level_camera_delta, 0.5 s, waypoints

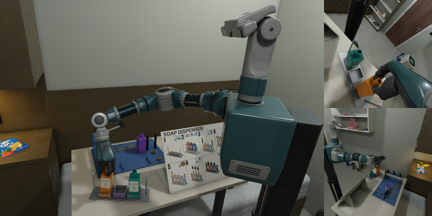R -214 594 755, -12 99 5, 53 11 -84, 13, tips 16 32 124, 24 59 125, 6 62 125, -10 43 55, -22 42 51. Base. Camera 741, 2 36 93, 100 -5 0

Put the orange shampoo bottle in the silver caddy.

R492509507494500495488t501515495i499493498m499492497r500499500l500500500 B500500500
